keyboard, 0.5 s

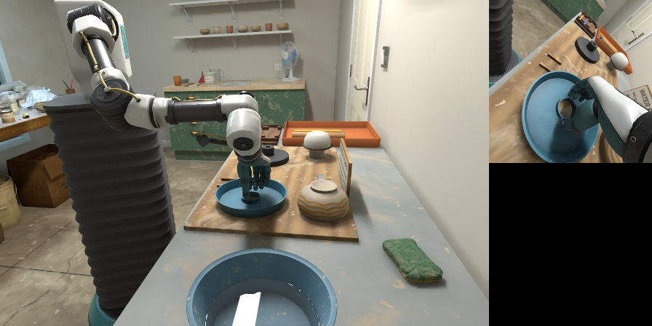R -4 370 745, -1 100 0, 20 1 98, 50, tips 15 17 124, 21 81 125, 4 83 125, -12 84 122, -28 86 109. Base. Camera 412, -2 36 93, 100 5 0

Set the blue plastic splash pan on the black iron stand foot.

> f7 z7
